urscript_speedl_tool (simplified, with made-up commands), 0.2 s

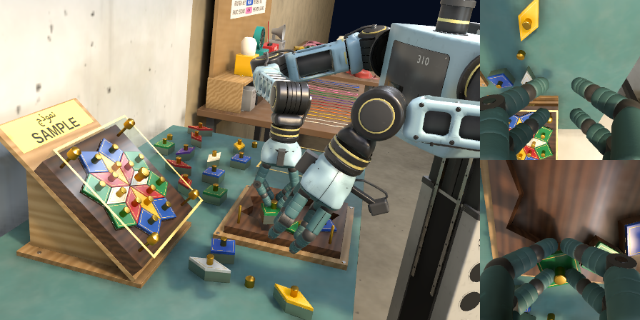R 122 440 942, -1 100 -5, 99 0 -13, 2, tips 18 -10 130, 19 8 129, -19 13 130, -19 -13 130. L 109 348 632, -41 91 11, -26 0 -97, 21, tips 19 19 131, 19 -19 131, -19 -19 131, -19 19 131. Base. Camera 522, 4 36 93, 99 -10 0

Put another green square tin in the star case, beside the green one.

right: speedl(in_tool([-0.002, 0.003, 0.019, 0.04, -0.02, -0.05]), a=5)
right: rq_move(252)
right: set_thumb([0.000, 0.000, 0.000])
right: set_index([0.000, 0.000, 0.000])
right: set_middle([0.000, 0.000, 0.000])
right: set_ring([0.000, 0.000, 0.000])
left: speedl(in_tool([0.000, 0.000, 0.000, 0.00, 0.00, 0.00]), a=5)
left: rq_move(206)
left: set_thumb([0.000, 0.000, 0.000])
left: set_index([0.000, 0.000, 0.000])
left: set_middle([0.000, 0.000, 0.000])
left: set_ring([0.000, 0.000, 0.000])
set_base([0.000, 0.000, 0.00])
